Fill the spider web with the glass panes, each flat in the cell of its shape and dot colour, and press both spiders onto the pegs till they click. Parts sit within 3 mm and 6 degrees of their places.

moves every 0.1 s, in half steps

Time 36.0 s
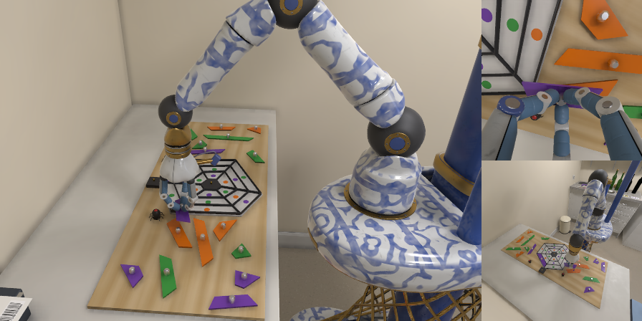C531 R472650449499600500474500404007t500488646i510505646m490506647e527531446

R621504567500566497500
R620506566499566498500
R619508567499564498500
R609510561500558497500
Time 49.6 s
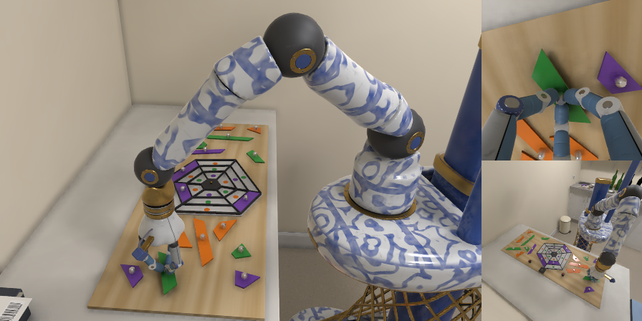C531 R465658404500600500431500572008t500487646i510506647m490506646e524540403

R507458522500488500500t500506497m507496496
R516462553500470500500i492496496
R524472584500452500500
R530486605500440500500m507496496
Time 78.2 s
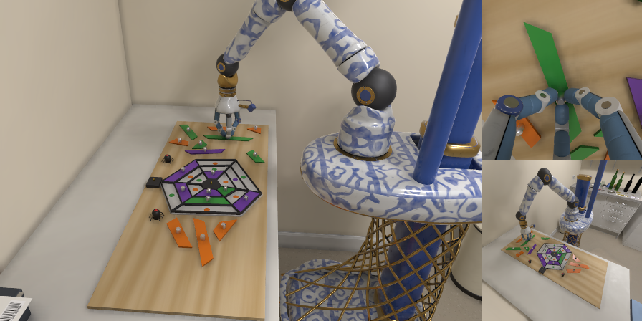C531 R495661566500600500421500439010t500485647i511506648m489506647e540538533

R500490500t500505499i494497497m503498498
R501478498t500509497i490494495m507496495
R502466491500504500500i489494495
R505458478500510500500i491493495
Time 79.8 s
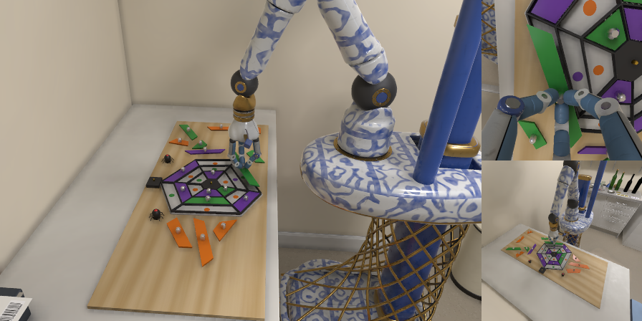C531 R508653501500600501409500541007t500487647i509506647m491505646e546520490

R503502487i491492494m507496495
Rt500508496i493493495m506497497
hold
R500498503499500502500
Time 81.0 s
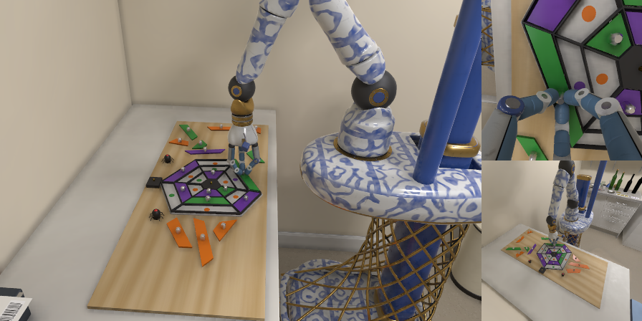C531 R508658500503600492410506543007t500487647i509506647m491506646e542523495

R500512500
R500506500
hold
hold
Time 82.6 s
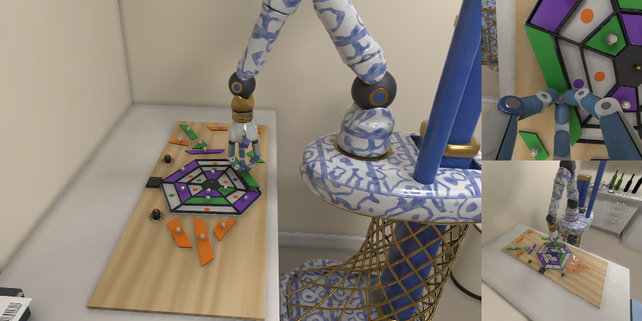C531 R508655500503600492410506543007t500487647i509506647m490506646e544521495

hold
hold
hold
R500508500499502504500
R502514501498502509500
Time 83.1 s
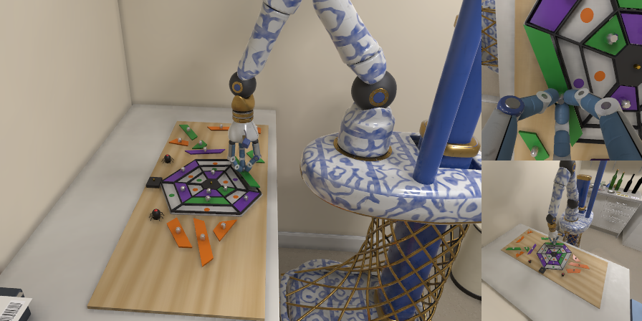C531 R508656500501600492410505543007t500487647i509506647m490506646e544521496

R502516501498502509500
R502514501
R500512500
R500508500
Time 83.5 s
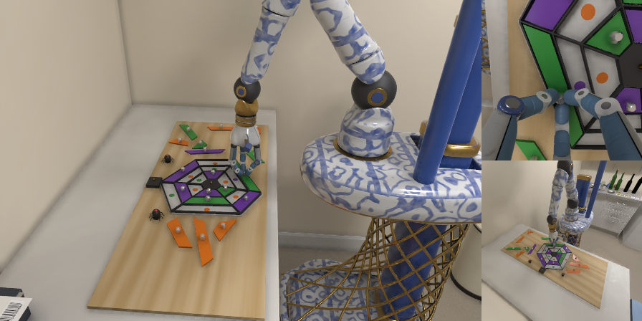C531 R508659500497600491410502544007t500487647i509506647m490506646e543523498

R500504500
hold
hold
R500500500t500504498i496496497m503498498
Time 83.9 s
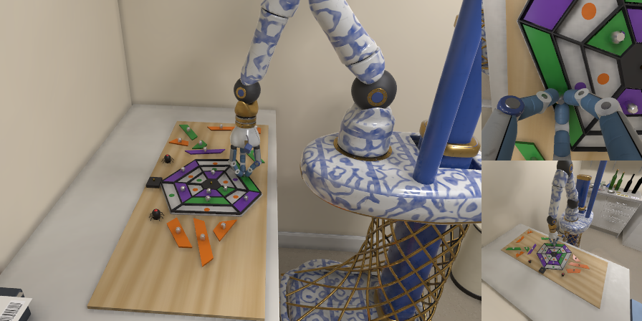C531 R508660500497600491410501544007t500487647i509506647m490506646e542523498

R500502500t500499500i499500500m501500500
Ri501500500m499500500
Rt500499500i502501500m498501500
R500498500t500498500i502501500m498501500
R500496500t500497500i503501500m497502500
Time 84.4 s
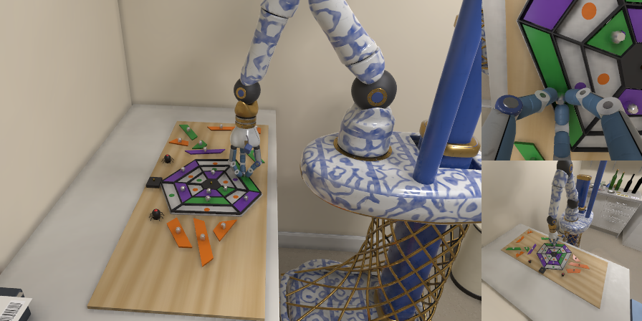C531 R508660500497600491410501544012t500485647i511507647m489507646e542523498

R500490500t500492500i509504500m493504500
R500482500t500491499i510505499m491505500
R502470507500498500500
R506464518502494501500t500497500
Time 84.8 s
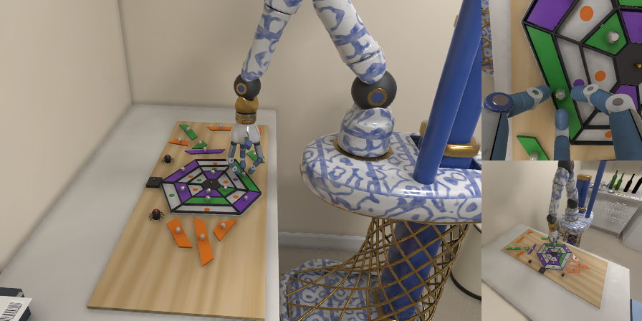C531 R508656501497600491410501544030t500476646i519512646m481511646e545520498

R513470544503484500500i502501500
R521482569505476497500
R528494587507472498500
R530504594508468499500
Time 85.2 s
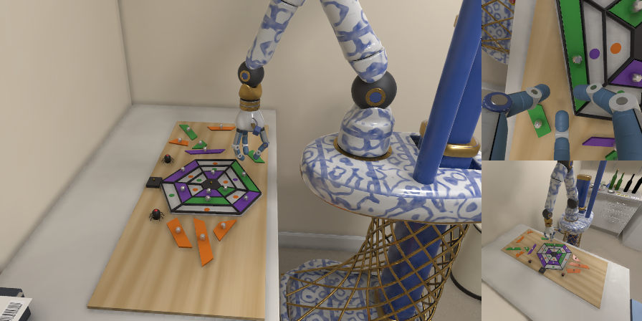C531 R513651515499600495404500528033t500475647i521512646m479512647e550518503

R528508589508470499500
R522510577508474499500
R515508551506482499500
R510504526503492500500
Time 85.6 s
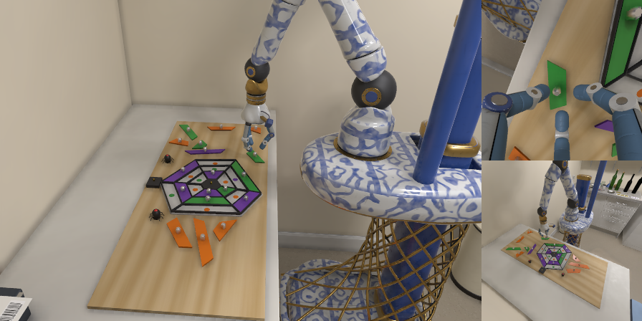C531 R518653531500600499400500509033t500475647i521512646m479512647e551519510

R505502509
hold
hold
R500512500t500503500i498499500m502498500
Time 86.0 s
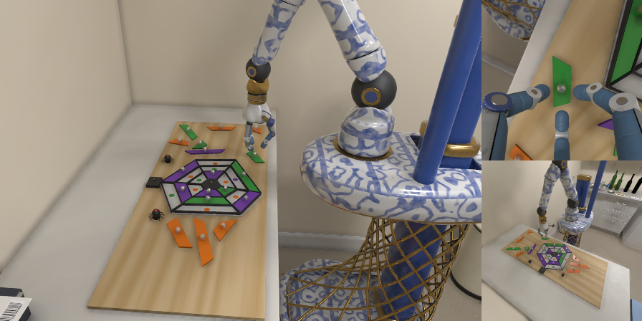C531 R518654533500600500400500509033t500475647i521512646m479512647e551519511

R499524502t500506500i496498500m504497500
R499530502
R500528500t500506500i496497500m504498500
R500520500t500506500i496497500m504498500
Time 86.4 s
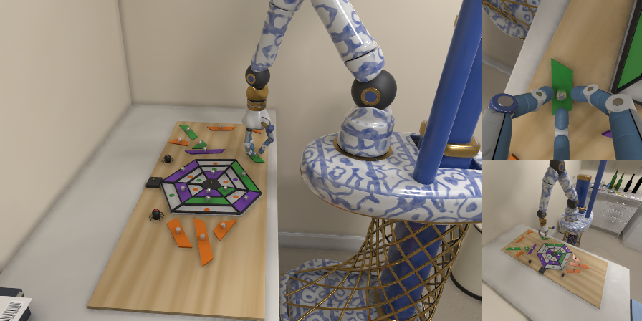C531 R518660533500600500400500509023t500481647i517511646m483510647e547523514

R500512500t500505500i496497500m504498500
Rt500506500i496498500m504497500
Rt500506500i496498500m505497500
Rt500506500i496498500m505497500
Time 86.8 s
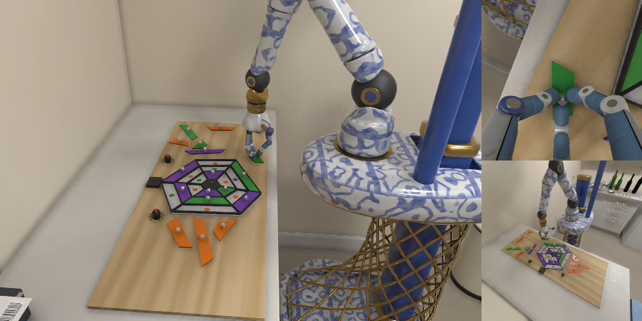C531 R518661533500600500400500509012t500488647i513508647m487507647e545524514

R500500500i496497500m505497500
Rt500503498i497498498m504498498
R500490500t500506496i493495495m508496495
R498478499500498500500t500509494i489493493m512493492
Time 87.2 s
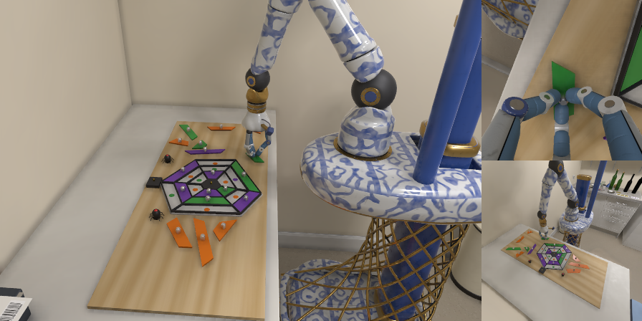C531 R518660533500600500400500509009t500490647i512507647m489506647e546523514

R495466496500494500500m511494493
R486460491500486500500i489494494
R468464479500466500500t500508496m510494494
R448472466500444500500
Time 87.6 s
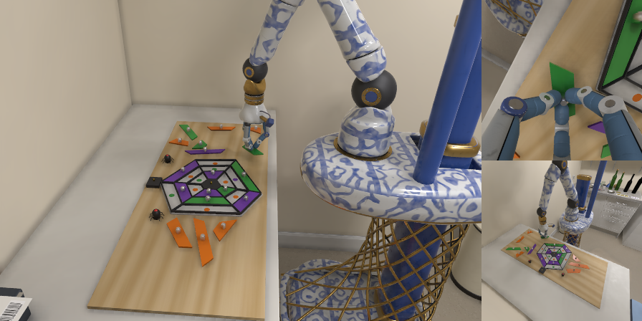C531 R515653530500600500400500495008t500491646i512506646m490506646e550519510

R433486459500430500500
R427498454500424500500e469516488
R424506451500420500500
R425508452500420500500
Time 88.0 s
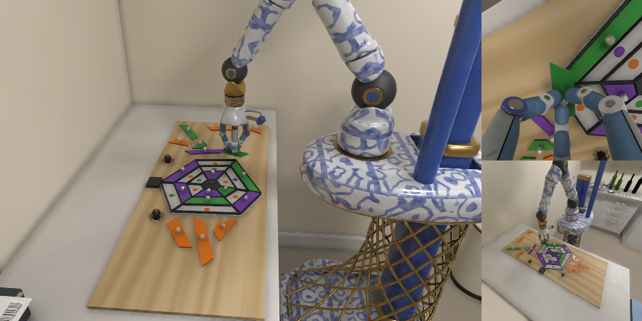C531 R499651520500600500419500442008t500490646i512506646m490506646e545522507

R432508457500428500500
R442508463499438502500
R460506476499460502500
R480504489500480503500
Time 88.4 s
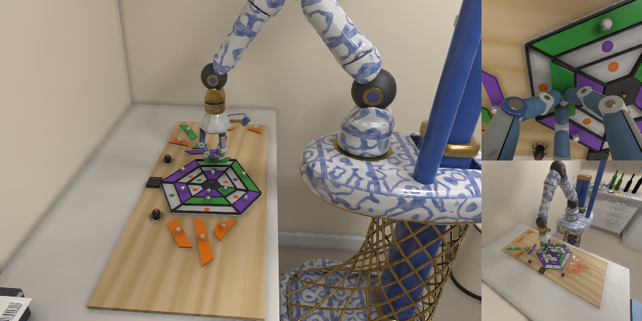C531 R486653512500600500453500412008t500490646i512507646m490506646e538528508

R494502495
hold
R500498500500500500500i488495494
hold
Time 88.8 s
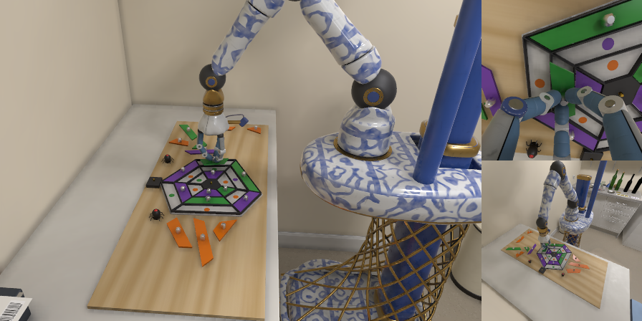C531 R486653512500600501456500410008t500490646i512507646m490506646e538528508

R500500500
R500502500
R500510500500506500500
R500518503500512500500
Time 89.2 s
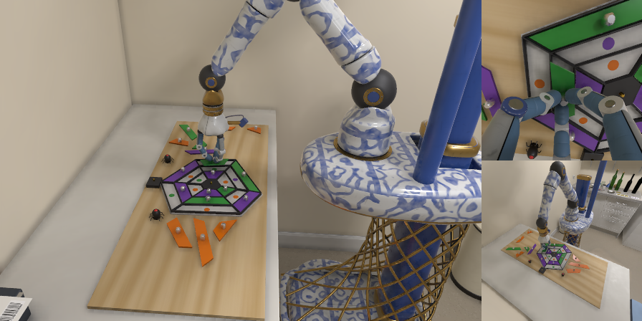C531 R485654512500600501454500411008t500491646i512507646m489506646e537528508

R500524503500510500500
R500524500
R498518499
R500512500
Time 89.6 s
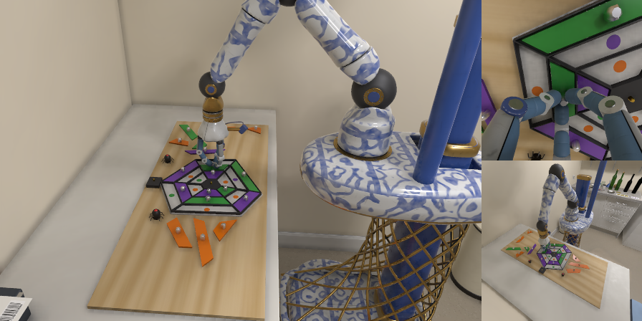C531 R485659512500600500450500413008t500490646i512507646m489506646e534531508

hold
R500502500
hold
hold
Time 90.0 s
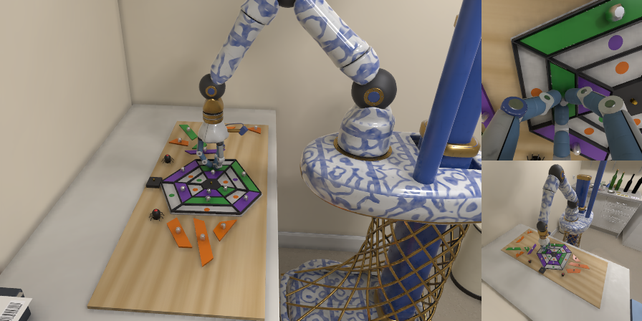C531 R485660512500600500450500413008t500490646i512507646m489506646e534532508

Rt500504498i494497497m505497497
R500502500t500499500i499500500m501500500
Ri501500500m499500500
Rt500498500i502501500m499501500
R500500500t500498500i502501500m498501500
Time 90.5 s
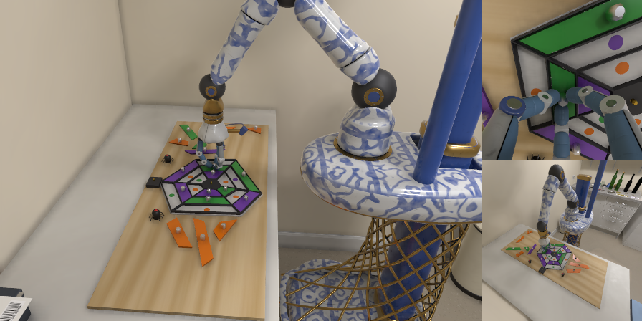C531 R485660512500600500450500413011t500488646i513508646m488507647e534532508

R500496500t500497500i502502500m498502500
R500488500t500489500i507504500m493504500
R500480503t500488500i508505500m492505500
R500472510500502500500i506503500
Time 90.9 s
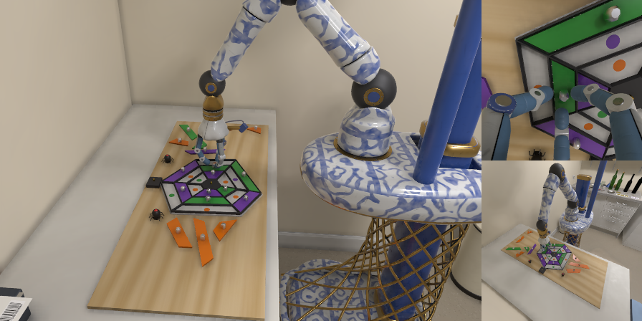C531 R485657513500600501450500413028t500478646i520511646m481511646e535530508

R493468525500506500500
R479474558500512500500t500499500
R470484589500518500500
R467496604500520500500
